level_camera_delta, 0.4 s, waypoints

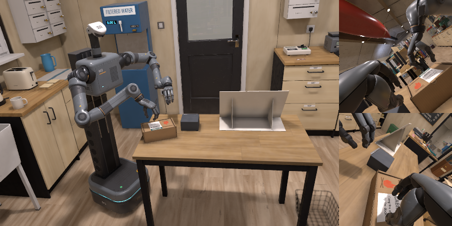R -186 786 1561, -2 100 1, 97 2 -26, 42, tips 17 18 124, 26 76 125, 6 77 125, -15 75 121. L -75 760 1714, 6 77 -64, -8 64 76, 20, tips 17 -29 123, 25 -65 124, 6 -65 125, -14 -65 121. Base. Camera 1725, -4 44 90, 100 8 0

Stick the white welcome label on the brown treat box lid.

R436454503500525500499t500500500i500499500m500499500r500500500 L500500500500500500499t500500500i500500500m500500500r500500500 B500500500
